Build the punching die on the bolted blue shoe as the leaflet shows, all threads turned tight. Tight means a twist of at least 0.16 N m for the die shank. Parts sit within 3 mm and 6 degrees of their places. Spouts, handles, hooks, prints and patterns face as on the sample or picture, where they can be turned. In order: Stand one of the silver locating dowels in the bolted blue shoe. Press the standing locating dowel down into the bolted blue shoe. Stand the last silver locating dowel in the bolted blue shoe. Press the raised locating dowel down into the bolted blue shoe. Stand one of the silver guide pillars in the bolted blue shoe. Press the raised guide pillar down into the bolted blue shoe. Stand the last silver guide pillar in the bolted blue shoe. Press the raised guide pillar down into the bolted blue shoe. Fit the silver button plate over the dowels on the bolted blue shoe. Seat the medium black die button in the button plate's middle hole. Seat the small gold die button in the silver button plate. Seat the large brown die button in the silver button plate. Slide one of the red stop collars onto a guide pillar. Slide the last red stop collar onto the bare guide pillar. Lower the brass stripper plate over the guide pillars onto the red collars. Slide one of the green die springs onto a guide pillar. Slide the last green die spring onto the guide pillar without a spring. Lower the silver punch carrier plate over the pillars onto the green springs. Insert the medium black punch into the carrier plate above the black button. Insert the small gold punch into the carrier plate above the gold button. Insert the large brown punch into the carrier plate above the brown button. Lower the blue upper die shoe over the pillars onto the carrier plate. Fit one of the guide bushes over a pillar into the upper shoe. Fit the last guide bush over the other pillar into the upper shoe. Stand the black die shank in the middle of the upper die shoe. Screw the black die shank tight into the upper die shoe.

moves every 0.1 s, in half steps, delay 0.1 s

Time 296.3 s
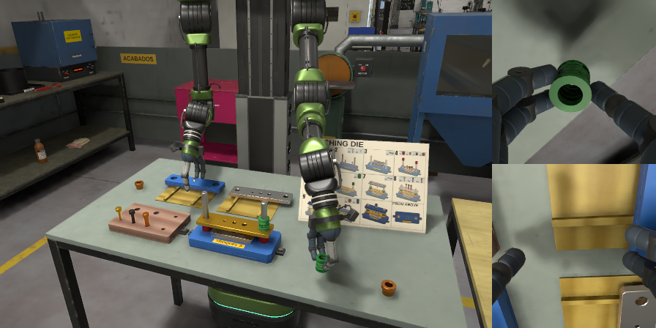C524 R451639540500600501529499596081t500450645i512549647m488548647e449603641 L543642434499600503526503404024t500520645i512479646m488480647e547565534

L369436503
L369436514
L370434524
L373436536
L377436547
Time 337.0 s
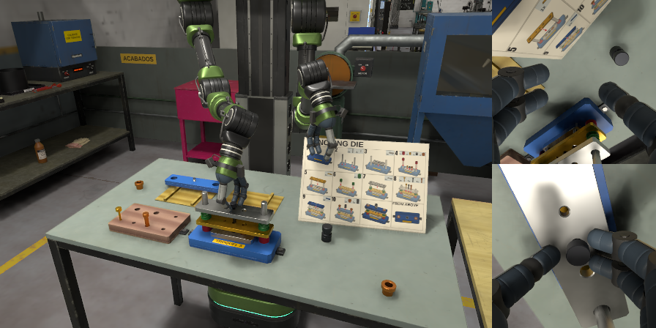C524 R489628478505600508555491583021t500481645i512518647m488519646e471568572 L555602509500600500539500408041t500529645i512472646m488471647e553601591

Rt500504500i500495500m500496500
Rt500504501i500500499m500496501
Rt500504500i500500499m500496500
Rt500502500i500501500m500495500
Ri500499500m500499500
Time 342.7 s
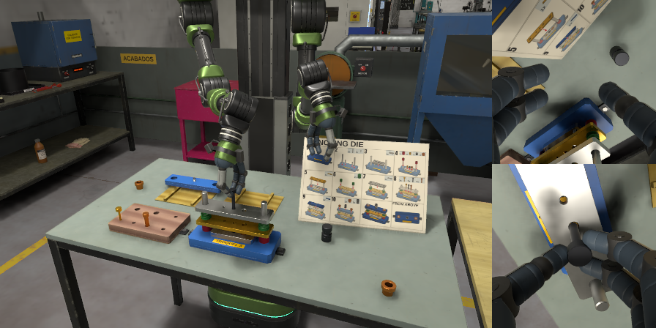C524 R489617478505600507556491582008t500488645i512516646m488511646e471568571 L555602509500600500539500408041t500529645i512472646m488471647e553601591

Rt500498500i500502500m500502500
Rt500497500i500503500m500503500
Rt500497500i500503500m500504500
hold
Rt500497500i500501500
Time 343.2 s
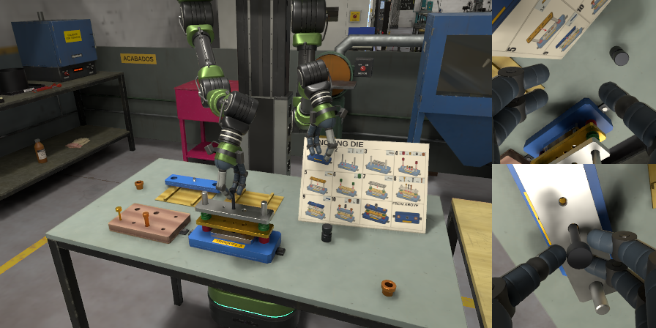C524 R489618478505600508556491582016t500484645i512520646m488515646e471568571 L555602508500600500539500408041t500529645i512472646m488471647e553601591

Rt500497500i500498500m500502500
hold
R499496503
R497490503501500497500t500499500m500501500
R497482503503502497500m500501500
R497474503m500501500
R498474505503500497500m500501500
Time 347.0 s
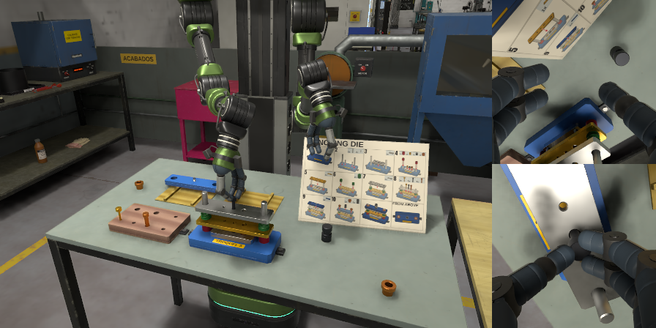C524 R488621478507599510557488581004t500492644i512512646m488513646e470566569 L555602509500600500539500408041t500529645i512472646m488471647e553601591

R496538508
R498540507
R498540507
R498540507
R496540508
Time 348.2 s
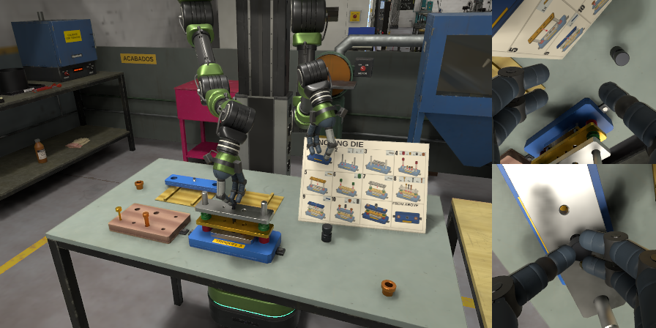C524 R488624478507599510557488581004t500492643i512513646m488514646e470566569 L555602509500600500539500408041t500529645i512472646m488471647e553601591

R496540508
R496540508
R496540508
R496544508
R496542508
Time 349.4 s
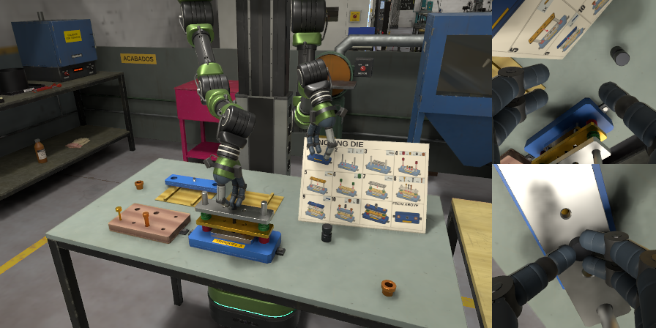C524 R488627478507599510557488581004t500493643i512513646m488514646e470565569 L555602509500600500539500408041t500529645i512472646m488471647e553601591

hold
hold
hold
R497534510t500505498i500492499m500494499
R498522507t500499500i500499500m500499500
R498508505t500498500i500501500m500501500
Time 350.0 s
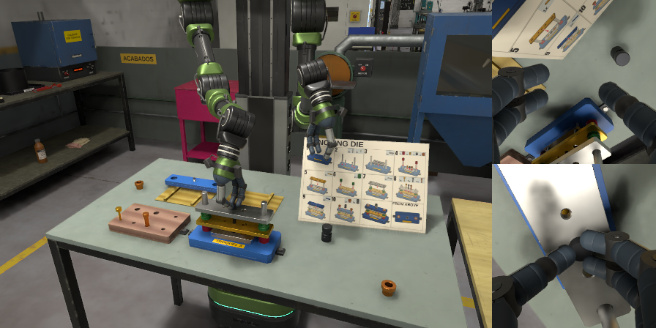C524 R488628478507599510557488581004t500492643i512513646m488514646e470565569 L555602509500600500539500408041t500529645i512472646m488471647e553601591

R499494503t500497500i500503500m500503500
R498470505t500496500i500504500m500504500
R490448508t500488501i500509501m500509501
R465430515t500484502i500513501m500513501
R432428523498502501500i500509501m500508501
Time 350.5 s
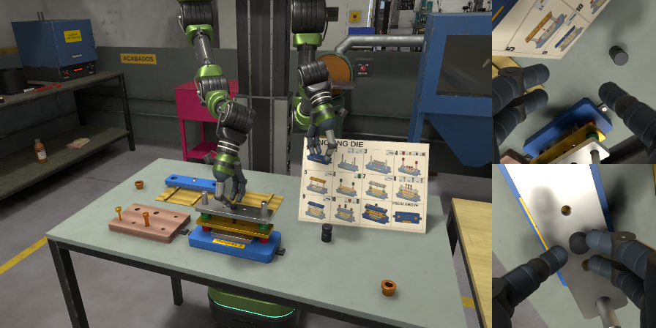C524 R488623478507599511557487581019t500484644i512520646m488520646e470567570 L555602508500600500539500408041t500529645i512472646m488471647e553601591

R398442531t500492501
R376462535500504500500
R364480537500504500500
R361490538t500499500
R361498538498504501500
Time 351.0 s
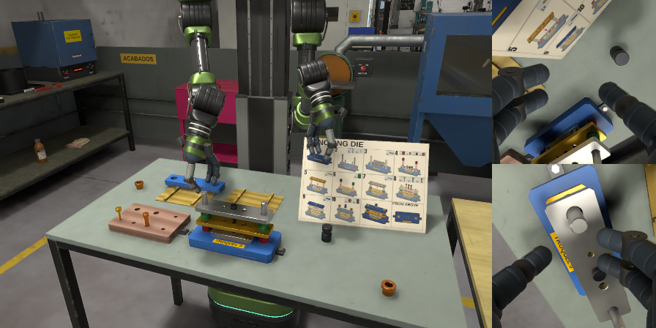C524 R466613484507599510559488580036t500473645i512527647m488526646e461575575 L555602509500600500539500408041t500529645i512472646m488471647e553601591

R359504541
R359510541499504503500
R361516540
R361522540499504503500
R363526538
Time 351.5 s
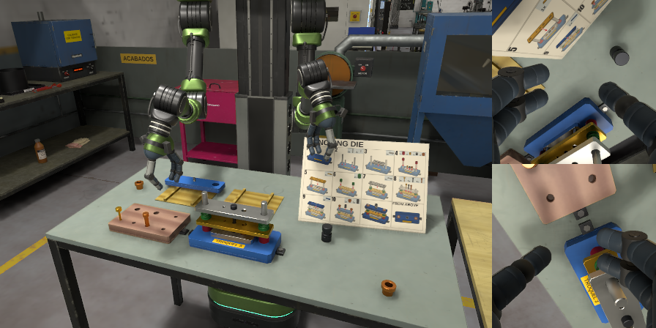C524 R437615491506599509560489579037t500472645i512527647m488526646e448582583 L555602509500600500539500408041t500529645i512472646m488471647e553601591

R363532538498504501500
R367538538
R369544537498504501500
R377552536499504503500
R392560531
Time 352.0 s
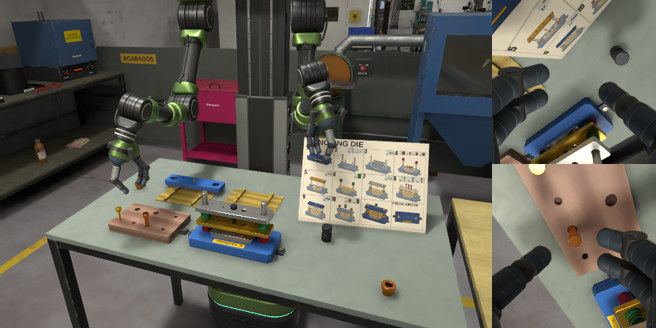C524 R410623498506600508562490578037t500472645i512527647m488526646e438586589 L555602509500600500539500408041t500529645i512472646m488471647e553601591

R413562525
R440558518498502501500
R466550512
R484532508
hold
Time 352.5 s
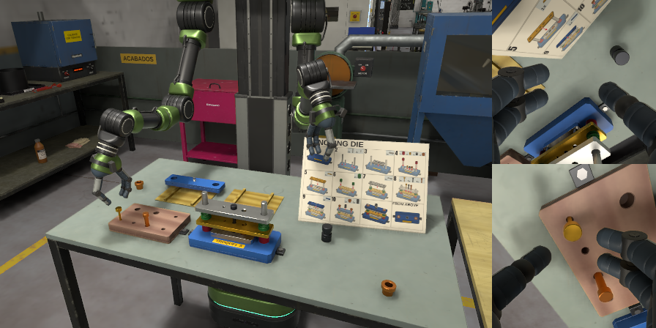C524 R395634502506600507564491577037t500472645i512527647m488526646e432588593 L555602509500600500539500408041t500529645i512472646m488471647e553601591

R499504503
hold
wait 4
R503500501
hold
hold
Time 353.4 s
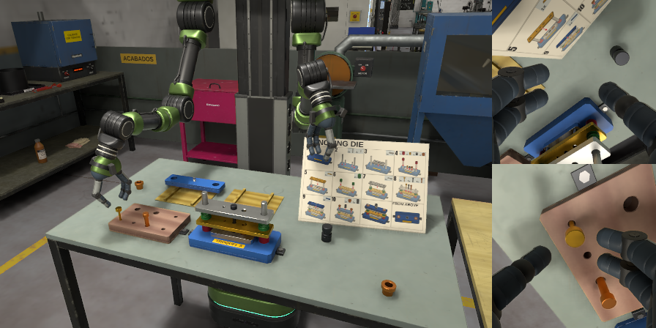C524 R395636502506600507564491577037t500472645i512527647m488526646e432588593 L555602509500600500539500408041t500529645i512472646m488471647e553601591

R501498502
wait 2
R501506502t500504500i500495500m500495500
R501516504
R499526504501500502500t500504500i500495500m500495500
R499530504t500504500i500495500m500495500
R501530502t500504500i500495500m500495500
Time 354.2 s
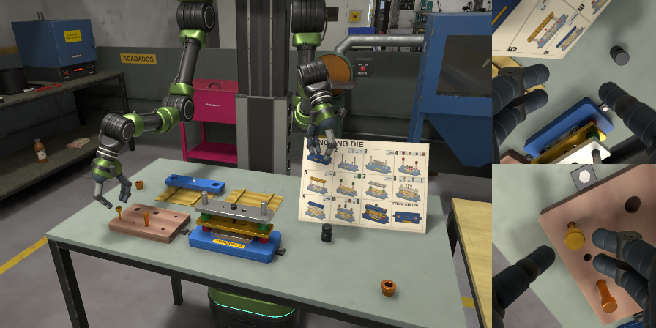C524 R395638502506600507564491577029t500476645i512522647m488522646e432588593 L555602509500600500539500408041t500529645i512472646m488471647e553601591

R501524502t500504500i500495500m500495500
R501518502t500504500i500495500m500495500
R501512502t500504500i500495500m500495500
Rt500504500i500495500m500495500
Rt500504500i500495500m500495500
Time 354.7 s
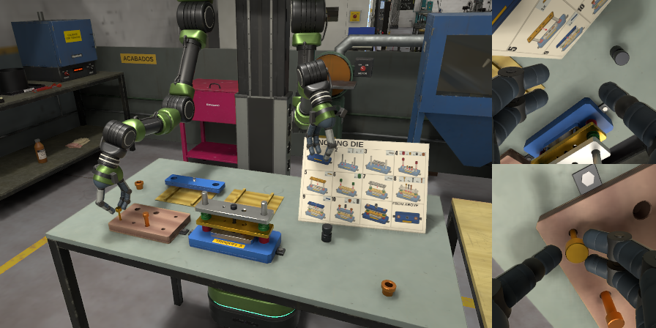C524 R395643502505600507564491577016t500482645i512515647m488515647e432588594 L555602509500600500539500408041t500529645i512472646m488471647e553601591

Rt500499500i500495500m500495500
Rt500502499i500498499m500498499
Rt500507498i500495498m500496498
Rt500512496i500493497m500494497
R499486503t500512496i500493497m500493497
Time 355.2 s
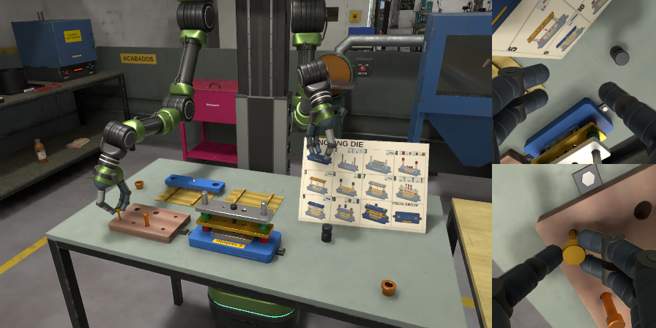C524 R395643502505600507564491577011t500483645i512512647m488512646e432588594 L555602509500600500539500408041t500529645i512472646m488471647e553601591

R501464502t500511496i500491497m500491497
R508444486500498500500
R520436456500496500500i500491496
R536438425500494500500m500491496
R554444404500490500500
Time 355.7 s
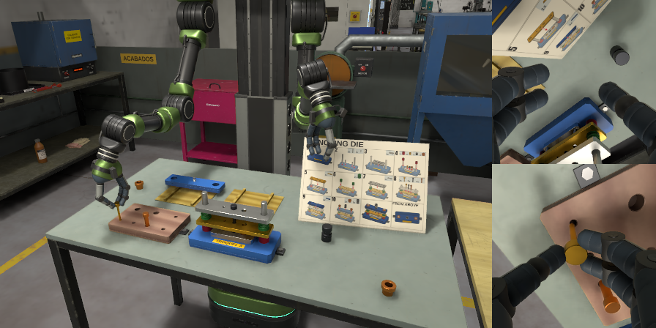C524 R396637500505600507563491577009t500485645i512512647m488512647e432587592 L555602509500600500539500408041t500529645i512472646m488471647e553601591

R566448395500488500500
R579450395500488500500
R588450402499488498500
R597450411499486498500
R606452423499486498500
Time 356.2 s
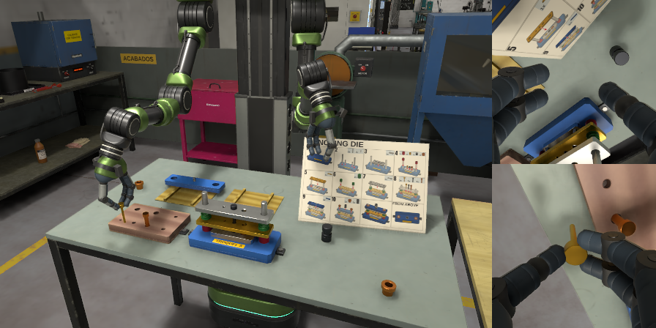C524 R409626479505600508557491582009t500485645i512511646m488512646e435573574 L555602508500600500539500408041t500529645i512472646m488471647e553601591

R614452433498486501500
R622454449498488501500
R627454464498488501500
R632456482499486498500
R633458498499486498500
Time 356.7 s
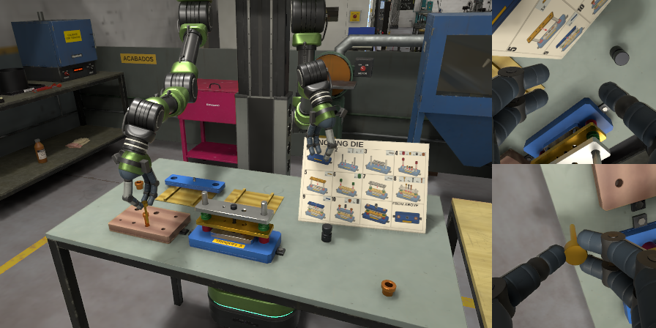C524 R432617465504600508549491587009t500485645i512511646m488512646e444561563 L555602509500600500539500408041t500529645i512472646m488471647e553601591

R633462515499486498500
R633466532500488500500
R630470546500488500500
R625474556500488500500
R614480562501488497500
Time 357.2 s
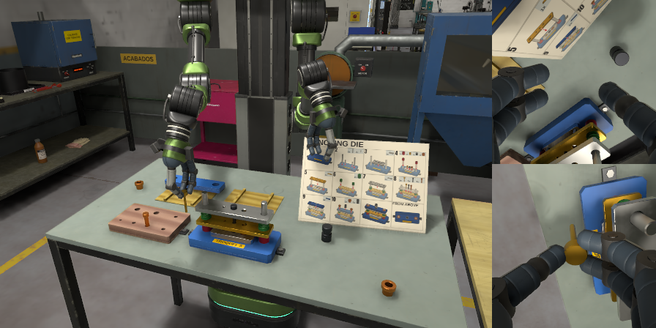C524 R460610468503600508541491591009t500485645i512511646m488512646e457564565 L555602509500600500539500408041t500529645i512472646m488471647e553601591

R598486564501488497500
R576494557
R556504548500494500500
R535506532
R518504519
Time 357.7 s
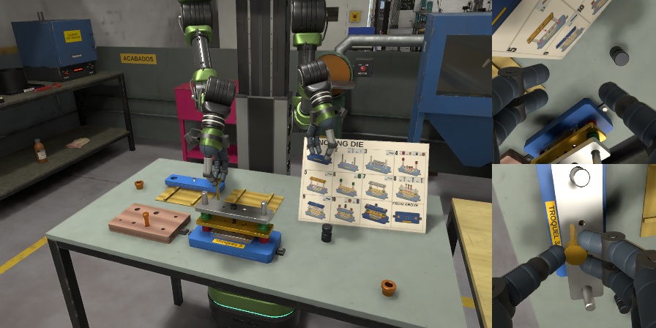C524 R480608479503600508534491594009t500485645i512511646m488512646e465572573 L555602509500600500539500408041t500529645i512472646m488471647e553601591

R505502509
R499500504502500499500
hold
hold
R498510505498500501500
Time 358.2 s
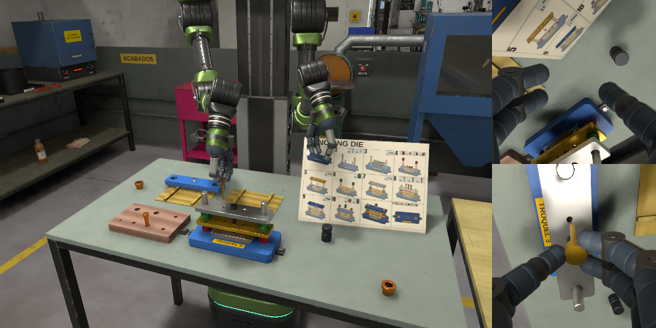C524 R482609481503600509533491594009t500485645i512511646m488512646e466573574 L555602509500600500539500408041t500529645i512472646m488471647e553601591

R498520505496500499500
R498528507494500500500
R498528505492500501500
R498526505
R499522504
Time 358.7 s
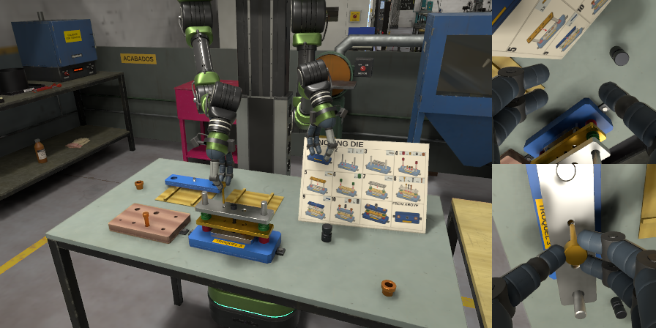C524 R482612481503600506533493594009t500485645i512511646m488512646e465575576 L555602509500600500539500408041t500529645i512472646m488471647e553601591

R499518504
R499518504
R498510505
R498506505
R498504505
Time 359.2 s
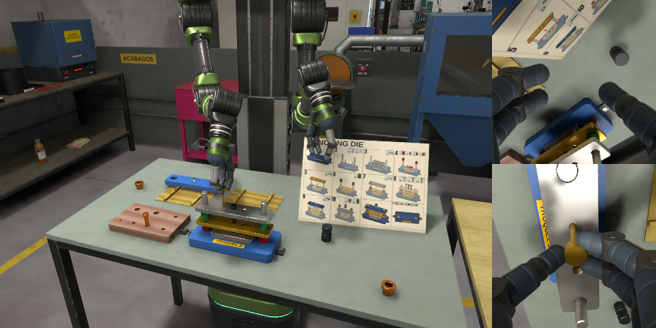C524 R482616481502600504533495594009t500485645i512511646m488511646e465576578 L555602509500600500539500408041t500529645i512472646m488471647e553601591

hold
hold
hold
hold
Rt500505498i500496499m500496499
Rt500501500i500499500m500499500
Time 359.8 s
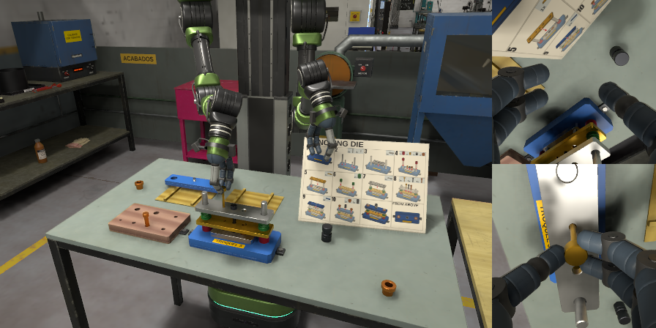C524 R482616482503600504533495594009t500485645i512511646m488512646e465577578 L555602509500600500539500408041t500529645i512472646m488471647e553601591

Rt500499500i500501500m500501500
Rt500497500i500503500m500503500
Rt500497500i500504500m500503500
Ri500503500m500503500
Ri500503500m500503500
Ri500503500
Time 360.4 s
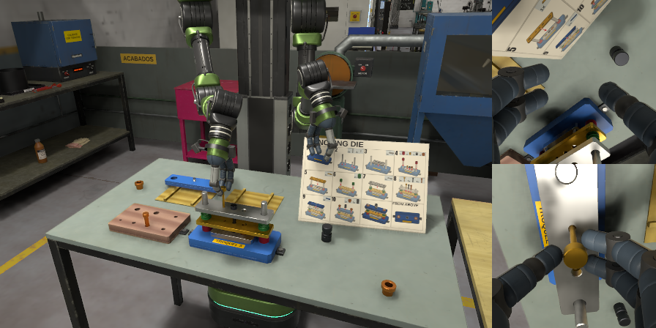C524 R482616482502600505533495594016t500482645i512515646m488515646e465577578 L555602508500600500539500408041t500529645i512472646m488471647e553601591

Rm500502500
hold
R498494501502500499500t500499500m500501500
R497488499506500498500
R497482499509500497500
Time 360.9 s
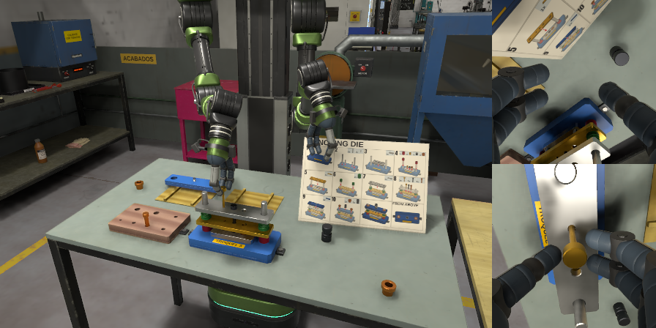C524 R482616482503600505533494594020t500481645i512518646m488518646e465577578 L555602509500600500539500408041t500529645i512472646m488471647e553601591

R497480499510500498500
R497482499510500498500
hold
hold
hold
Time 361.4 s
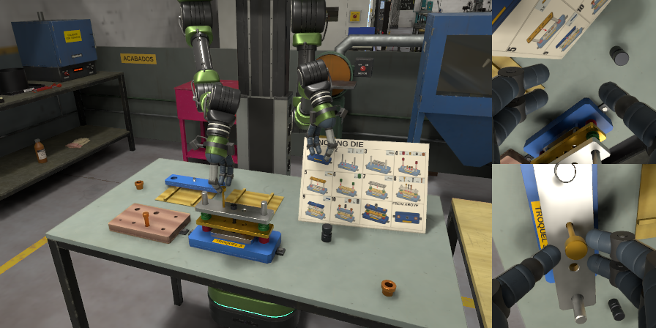C524 R482613481504599512533488593021t500480645i512518646m488518646e465573574 L555602509500600500539500408041t500529645i512472646m488471647e553601591

hold
hold
R497498503
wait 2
Rt500504500i500495500m500496500
hold
Rt500504500i500495500m500496500
Rt500504500i500495500m500495500
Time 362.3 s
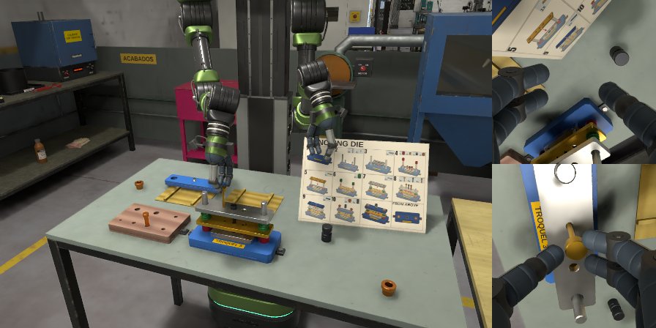C524 R481613481504599512533487593015t500483645i512515647m488516646e465572574 L555602509500600500539500408041t500529645i512472646m488471647e553601591

Rt500504500i500495500
R499500503t500504500i500495500m500495500
R499502503t500504500i500495500m500495500
R497506503t500499500i500495500m500498500
R497514503t500502499i500498499m500498499
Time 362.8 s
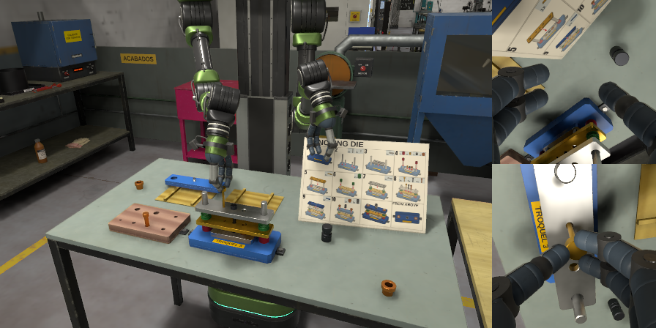C524 R482613481504599512533487593005t500488646i512509647m488511647e465572574 L555602509500600500539500408041t500529645i512472646m488471647e553601591

R495522504t500508496i500495497m500494497
R495528504t500514494i500492496m500491496
R495534504500500500500t500514494i500491496m500490496
R497538503i500490496m500489496
R498544505
